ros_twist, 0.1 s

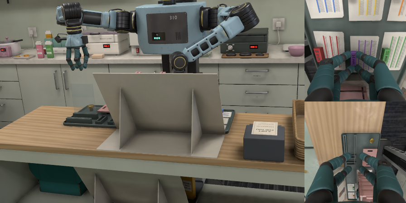R 493 -277 233, 0 0 -100, -100 -1 0, 16, tips 19 -16 131, 19 16 131, -19 16 131, -19 -17 131. L 440 131 21, 0 0 -100, 100 0 0, 6, tips 19 7 130, 19 -15 131, -19 -6 130, -19 4 130. Base. Camera 1896 513 555, -90 -31 -30, -30 95 -7

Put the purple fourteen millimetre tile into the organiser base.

right_twist: {linear: {x: 0.000, y: 0.000, z: 0.000}, angular: {x: 0.00, y: 0.00, z: 0.00}}
right_gripper: {position: 0.016}
right_thumb: {thumb_x: 0.000, thumb_y: 0.000, thumb_z: 0.000}
right_index: {index_x: 0.000, index_y: 0.000, index_z: 0.000}
right_middle: {middle_x: 0.000, middle_y: 0.000, middle_z: 0.000}
right_ring: {ring_x: 0.000, ring_y: 0.000, ring_z: 0.000}
left_twist: {linear: {x: -0.051, y: 0.005, z: 0.083}, angular: {x: 0.00, y: 0.00, z: 0.00}}
left_gripper: {position: 0.000}
left_thumb: {thumb_x: 0.000, thumb_y: 0.000, thumb_z: 0.000}
left_index: {index_x: 0.000, index_y: 0.000, index_z: 0.000}
left_middle: {middle_x: 0.000, middle_y: 0.000, middle_z: 0.000}
left_ring: {ring_x: 0.000, ring_y: 0.000, ring_z: 0.000}
cmd_vel: {linear: {x: 0.000, y: 0.000}, angular: {z: 0.00}}
